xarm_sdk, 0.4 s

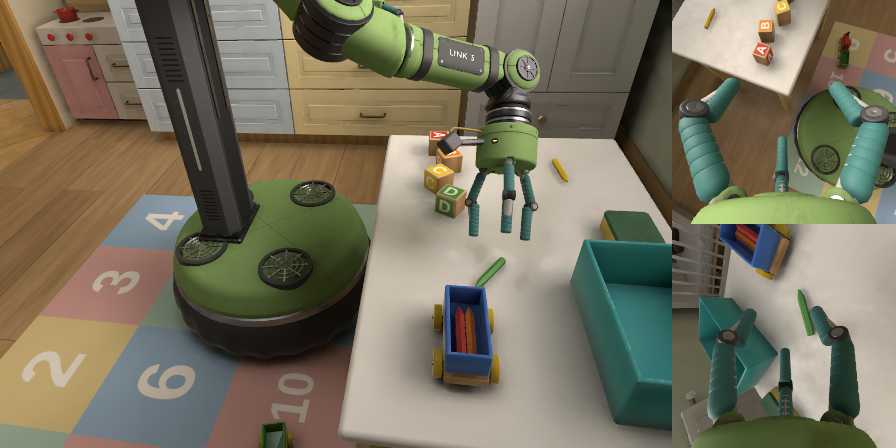R 525 -422 592, -3 -71 -70, -85 38 -36, 69. L 306 71 692, 34 -68 -64, -72 -63 28, 102. Camera 409 -967 1016, -17 77 -61, 98 17 -6
right.set_servo_cartesian([525.1, -421.8, 591.9, -152.9, -38.3, -131.7])
right.set_gripper_position(575)
left.set_servo_cartesian([306.4, 71.4, 691.9, 156.2, -45.3, -31.6])
left.set_gripper_position(850)

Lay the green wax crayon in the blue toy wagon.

right.set_servo_cartesian([525.1, -421.6, 573.5, -152.9, -38.3, -131.7])
left.set_servo_cartesian([306.3, 71.5, 673.2, 156.2, -45.3, -31.6])
